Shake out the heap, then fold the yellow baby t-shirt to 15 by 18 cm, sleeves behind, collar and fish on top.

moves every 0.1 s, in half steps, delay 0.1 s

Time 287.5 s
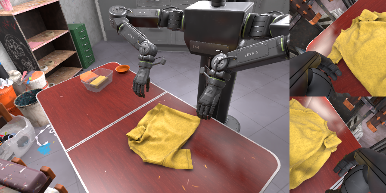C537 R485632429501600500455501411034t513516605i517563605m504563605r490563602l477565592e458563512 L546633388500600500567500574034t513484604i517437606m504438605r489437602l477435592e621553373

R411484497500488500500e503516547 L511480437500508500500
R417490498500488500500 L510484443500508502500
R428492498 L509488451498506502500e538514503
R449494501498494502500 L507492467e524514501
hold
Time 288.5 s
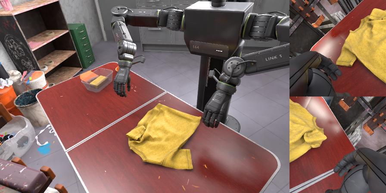C537 R465629429500600499464499407034t513516605i517563605m504563605r490563602l477565592e459566523 L548629374500600500573500569034t513484604i517437606m504438605r489437602l477435592e635558373

R507498481500502500500t500494500i500506500m500506500r500506500l500506500 L484500496
R514498460m500505500 L466500487
R519500436502504500500 L446502480
R524502421500506500500 L431504474
R527504409500508500500 L423506471
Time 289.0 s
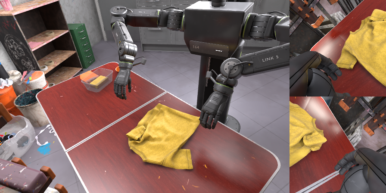C537 R466629424500600500463500407045t512511605i517568605m504568605r490568602l476570592e458564517 L544629372500600500573500569034t513484604i517437606m504438605r489437602l477435592e631558373

R530506403500510500500 L417508470e414498496
R533508402500510500500 L416512470500502502500
R533510402500510500500 L416516470
R532514406498510500500 L419522470
R531518412498510500500e527506399 L423526473498502502500
